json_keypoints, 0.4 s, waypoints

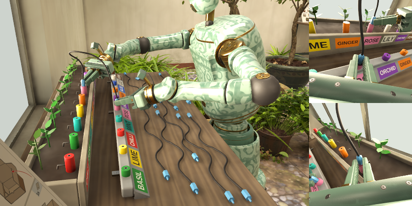R 729 168 114, 58 72 -39, 78 -63 0, 12. L 605 286 67, 82 -47 -33, -50 -87 0, 13. Base. Camera 647 1223 437, -17 -91 -37, -98 18 1
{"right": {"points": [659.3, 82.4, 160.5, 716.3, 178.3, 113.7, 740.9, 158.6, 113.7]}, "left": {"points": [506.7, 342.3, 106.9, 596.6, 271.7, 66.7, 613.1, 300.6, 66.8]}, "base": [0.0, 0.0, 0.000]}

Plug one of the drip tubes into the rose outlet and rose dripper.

{"right": {"points": [658.6, 81.6, 162.7, 712.0, 180.8, 116.2, 744.3, 154.7, 116.2]}, "left": {"points": [506.4, 342.9, 108.3, 599.5, 278.1, 67.9, 609.6, 295.7, 68.0]}, "base": [0.1, -0.2, -0.001]}
